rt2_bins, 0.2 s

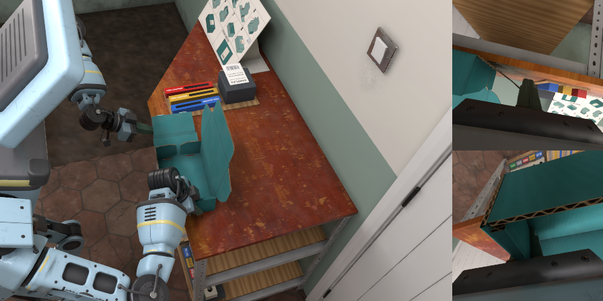R 525 -112 20, 45 -5 -89, 9 100 -1, 9. L 454 225 36, 86 -5 -51, 5 100 -2, 0. Base. Camera 337 -687 1120, 25 56 -79, 94 -32 8

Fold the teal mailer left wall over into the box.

0 128 128 128 128 128 128 254 127 111 150 109 151 125 245 128 128 128
